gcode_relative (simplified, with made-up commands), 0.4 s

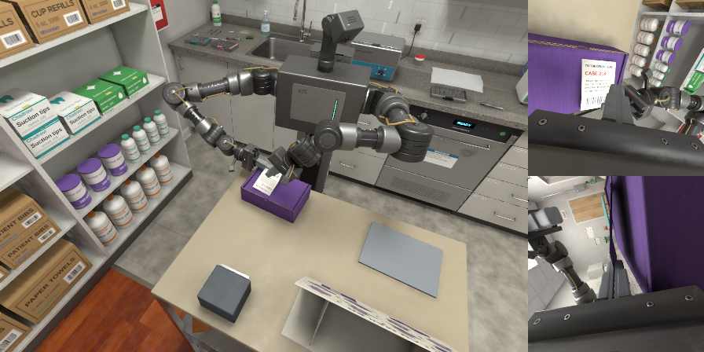R 396 -108 102, 18 97 -14, -3 -14 -99, 0. L 489 -80 171, -12 -60 -79, -14 -78 61, 0. Base. Camera 1164 134 895, -65 -23 -72, -34 94 1

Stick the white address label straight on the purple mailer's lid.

T1 G91 G1 X0.2 Y-0.2 Z-6.8 A0.0 B0.0 C0.0 S0.0
T2 G91 G1 X-2.2 Y-18.6 Z-39.7 A-0.1 B-0.5 C-0.1 S0.0
